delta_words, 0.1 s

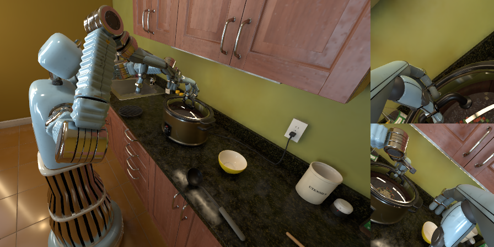R -81 218 587, 0 100 0, 79 0 62, 108, tips 16 23 126, 25 155 127, 7 155 127, -11 156 122, -28 156 103. L 76 385 950, 0 100 0, -79 0 -62, 32, tips 16 -65 127, 25 -114 127, 7 -114 127, -11 -115 122, -28 -117 106. Camera 652, 7 52 85, 99 -13 0

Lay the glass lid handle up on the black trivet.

R right 0 L right 0 tipaway 0 close 6t500496499i500505500m500505500r500505500l500505500
